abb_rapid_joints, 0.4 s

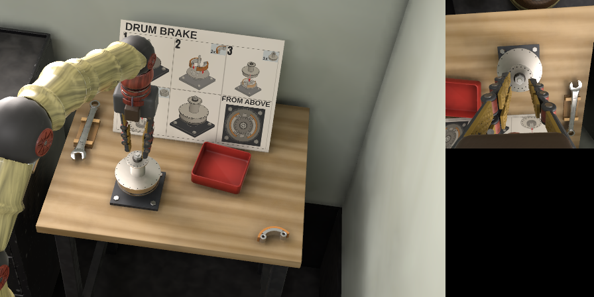R joints -6 4 32 80 0 64 164, 598 64 169, -1 0 -100, -37 93 0, 30. Torso joints 103. Base. Camera -323 -588 1447, 60 28 -75, 49 -87 7
MoveAbsJ [-6.2,3.6,32.1,80.4,0.3,63.9,164.1], vmax, fine, tool0;
g_MoveTo 30.4;
Set_torso [102.8];
Set_base [0.0,0.0,0.0];

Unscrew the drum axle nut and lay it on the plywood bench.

MoveAbsJ [-6.4,3.8,33.3,81.4,0.0,61.3,163.9], vmax, fine, tool0;
g_MoveTo 25.4;
